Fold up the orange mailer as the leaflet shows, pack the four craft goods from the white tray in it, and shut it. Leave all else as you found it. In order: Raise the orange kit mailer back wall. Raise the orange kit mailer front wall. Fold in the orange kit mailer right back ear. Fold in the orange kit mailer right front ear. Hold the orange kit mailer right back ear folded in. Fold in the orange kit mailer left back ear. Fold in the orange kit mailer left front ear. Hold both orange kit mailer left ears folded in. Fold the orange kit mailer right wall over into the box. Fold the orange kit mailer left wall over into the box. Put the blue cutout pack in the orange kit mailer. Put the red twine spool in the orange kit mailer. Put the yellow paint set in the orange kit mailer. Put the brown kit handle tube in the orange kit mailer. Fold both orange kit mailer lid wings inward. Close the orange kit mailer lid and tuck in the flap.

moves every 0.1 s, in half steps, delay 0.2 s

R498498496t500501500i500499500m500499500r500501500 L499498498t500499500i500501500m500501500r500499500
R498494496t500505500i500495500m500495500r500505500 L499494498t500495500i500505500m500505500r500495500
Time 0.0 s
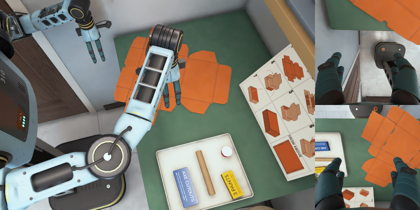C565 R500669346500600500476500597112t519434631i519566631m481566631r481434631e467626278 L424701415500600500524500403112t519566631i519434631m481434631r481566631e352671416

R498486496 L499486498t500495500i500505500m500505500r500495500e502490513
R499484498t500504500i500496500m500496500r500504500 L496484497t500495500i500505500m500505500r500495500e503486514
Rt500504500i500496500m500496500r500504500 Lt500495500i500505500m500505500r500495500
Rt500504500i500496500m500496500r500504500 Lt500495500i500505500m500505500r500495500
R496498497t500504500i500496500m500496500r500504500 L499498498t500496500i500504500m500504500r500496500
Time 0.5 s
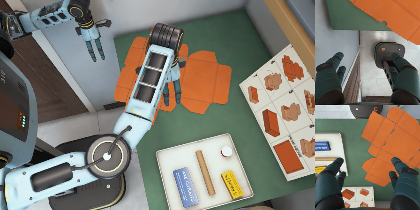C565 R500667346500600500476500597105t519439631i519561631m481561631r481439631e467626278 L424700415500600500524500403105t519560631i519439631m481439631r481561631e352670417

Rt500504500i500496500m500496500r500504500 Lt500496500i500504500m500504500r500496500
Rt500504500i500496500m500496500r500504500 Lt500496500i500504500m500504500r500496500
Rt500504500i500496500m500496500r500504500 Lt500496500i500504500m500504500r500496500
Rt500504500i500496500m500496500r500504500 Lt500496500i500504500m500504500r500496500
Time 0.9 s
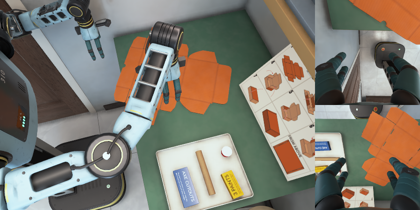C565 R500667346500600500476500597095t519445631i519556632m481556632r481444632e467625278 L424699415500600500524500403094t519555631i519445631m481445631r481555631e352669418

Rt500504500i500496500m500496500r500504500 Lt500496500i500504500m500504500r500496500
Rt500504500i500496500m500496500r500504500 Lt500496500i500504500m500504500r500496500
R497498495t500504500i500496500m500496500r500504500 L498498496t500496500i500504500m500504500r500496500
Rt500504500i500496500m500496500r500504500 L497496495t500495500i500504500m500504500r500496500
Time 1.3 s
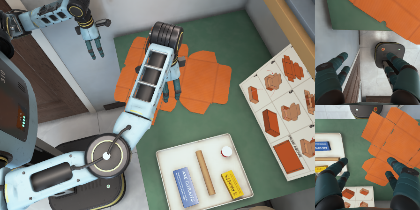C565 R500667346500600500476500597085t519450631i519551632m481551632r481449632e467625278 L424699415500600500524500403084t519550631i519449631m481449631r481551631e352669418

Rt500504500i500496500m500496500r500504500 Lt500495500i500504500m500504500r500496500
Rt500504500i500496500m500496500r500504500 Lt500495500i500504500m500504500r500496500
Rt500504500i500496500m500496500r500504500 Lt500495500i500505500m500505500r500496500
Rt500504500i500496500m500496500r500504500 Lt500495500i500505500m500505500r500495500
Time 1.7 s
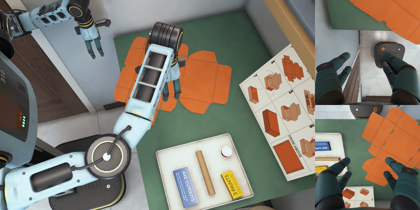C565 R500667346500600500476500597075t519455631i519546631m481546631r481454631e467625278 L424699415500600500524500403073t519543631i519454631m481454631r481546631e352669418

Rt500504500i500496500m500496500r500504500 Lt500495500i500505500m500505500r500495500
Rt500504500i500496500m500496500r500504500 Lt500495500i500505500m500505500r500495500
R498492496t500505500i500496500m500496500r500504500e500494500 L499492498t500495500i500505500m500505500r500495500e501494502
R498478496t500505500i500496500m500496500r500504500e500480500 L499478498t500495500i500505500m500505500r500495500e501478502
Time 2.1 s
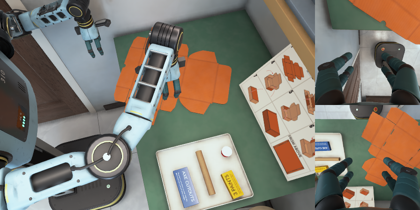C565 R500667346500600500476500597066t519460631i519542631m481542631r481458631e467625278 L424699415500600500524500403061t519537631i519459631m481459631r481541631e352669418

R498460496t500505500i500496500m500496500r500504500e499462503 L499460498t500495500i500505500m500505500r500495500e503462501
R498444496t500505500i500495500m500495500r500505500e499448503 L497444499t500495500i500505500m500505500r500495500e503450501
R496438497t500505500i500495500m500495500r500505500e499442503 L497438499t500495500i500505500m500505500r500495500e504446503
R496440497t500505500i500495500m500495500r500505500e499444503 L499440498t500495500i500505500m500505500r500495500e504446503
